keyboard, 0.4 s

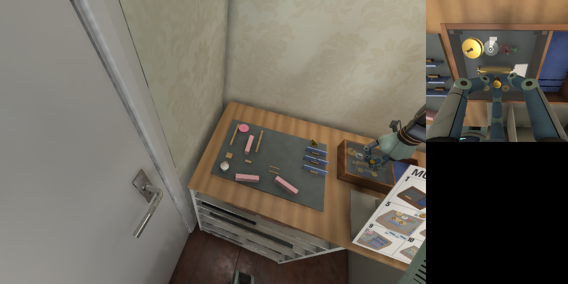R 581 622 349, -2 100 2, 64 3 -77, 12, tips 0 -14 146, 12 7 146, -13 8 147. Base. Camera 699, 0 82 58, 100 0 0

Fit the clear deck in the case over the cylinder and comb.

> d2 f1 q2 x12
